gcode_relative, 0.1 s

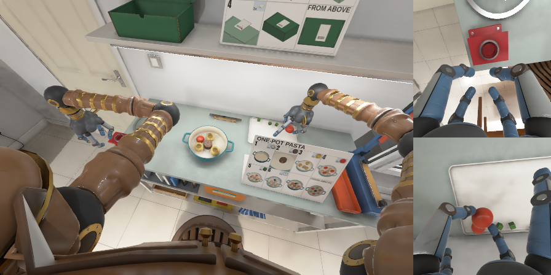R 787 -437 87, 0 0 -100, 82 58 0, 48, tips 0 -33 180, 137 0 165, 0 34 180, -137 0 164. L 475 647 171, 0 0 -100, 50 -87 0, 54, tips 0 37 179, 36 0 179, 0 -36 179, -36 0 179. Base. Camera 111 9 818, 58 9 -81, 15 -99 0

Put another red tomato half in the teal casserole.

T1 G91 G1 X-2.5 Y21.3 Z5.8 A-0.1 B-0.1 C-0.3 S33.0
T2 G91 G1 X0.0 Y0.0 Z0.0 A0.0 B0.0 C0.0 S54.2
